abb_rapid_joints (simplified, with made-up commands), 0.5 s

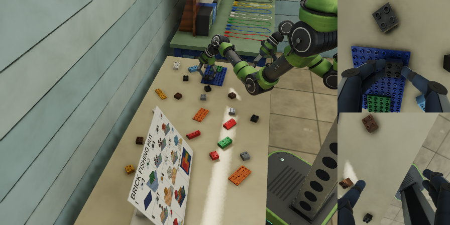R joints -12 -6 135 29 -98 143, 400 -100 864, 0 0 -100, -49 -87 0, 112, tips 0 -65 146, 12 64 147, -12 64 147. L joints -18 26 76 -28 -78 -131, 648 79 775, -4 -2 -100, 86 51 -5, 26, tips 0 21 144, 12 -22 146, -12 -22 146. Torso joints 540. Base. Camera -234 1116 1724, 57 -47 -67, -66 -75 -4
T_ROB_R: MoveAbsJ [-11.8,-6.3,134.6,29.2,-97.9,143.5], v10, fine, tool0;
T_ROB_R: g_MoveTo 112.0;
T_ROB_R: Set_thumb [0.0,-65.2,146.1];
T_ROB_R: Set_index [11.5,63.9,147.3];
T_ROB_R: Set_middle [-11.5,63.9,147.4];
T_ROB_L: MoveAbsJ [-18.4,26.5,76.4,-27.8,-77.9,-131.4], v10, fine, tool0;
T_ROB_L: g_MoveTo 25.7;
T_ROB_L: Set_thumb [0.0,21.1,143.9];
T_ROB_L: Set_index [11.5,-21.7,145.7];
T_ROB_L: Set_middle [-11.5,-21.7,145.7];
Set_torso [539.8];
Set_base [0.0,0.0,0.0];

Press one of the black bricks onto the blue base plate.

T_ROB_R: g_MoveTo 98.3;
T_ROB_R: Set_thumb [0.0,-58.1,145.6];
T_ROB_R: Set_index [11.5,56.7,146.7];
T_ROB_R: Set_middle [-11.5,58.7,146.3];
T_ROB_L: MoveAbsJ [-18.5,25.9,76.3,-27.9,-76.7,-131.1], v20, fine, tool0;
T_ROB_L: g_MoveTo 10.8;
T_ROB_L: Set_thumb [0.0,1.1,135.7];
T_ROB_L: Set_index [11.5,-4.6,140.1];
T_ROB_L: Set_middle [-11.5,-4.6,140.1];
